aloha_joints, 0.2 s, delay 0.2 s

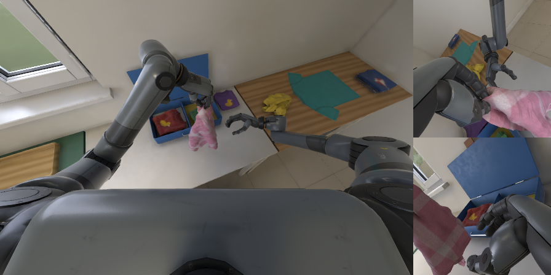R joints 36 55 -85 70 5 54 117, 476 -128 174, -47 82 -32, 87 50 0, 43, tips 17 17 123, 26 77 125, 6 77 125, -15 77 121. L joints 26 27 -27 129 57 -91 -21, 462 16 373, 13 -2 -99, -13 99 -3, 0, tips 18 -44 122, 24 -58 123, 6 -52 126, -13 -50 121. Torso joints 825. Base. Head 0 63. Camera 114 0 779, 45 0 -89, 0 -100 0
[0.460, 0.463, -0.465, 2.252, 0.989, -1.594, -0.369, 0.00, 0.018, -0.044, 0.122, 0.024, -0.058, 0.123, 0.006, -0.052, 0.126, -0.013, -0.050, 0.121, 0.624, 0.963, -1.476, 1.229, 0.082, 0.947, 2.046, 0.45, 0.017, 0.017, 0.123, 0.026, 0.077, 0.125, 0.006, 0.077, 0.125, -0.015, 0.077, 0.121, 0.825, 0.000, 0.000, 0.000, -0.002, 1.099]

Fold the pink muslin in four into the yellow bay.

[0.460, 0.463, -0.464, 2.251, 0.990, -1.594, -0.370, 0.00, 0.021, -0.067, 0.109, 0.024, -0.046, 0.119, 0.006, -0.039, 0.119, -0.013, -0.050, 0.121, 0.816, 0.818, -1.600, 0.986, -0.032, 1.135, 2.117, 0.45, 0.017, 0.017, 0.123, 0.027, 0.077, 0.125, 0.006, 0.077, 0.125, -0.016, 0.077, 0.121, 0.825, 0.000, 0.000, 0.000, -0.002, 1.099]
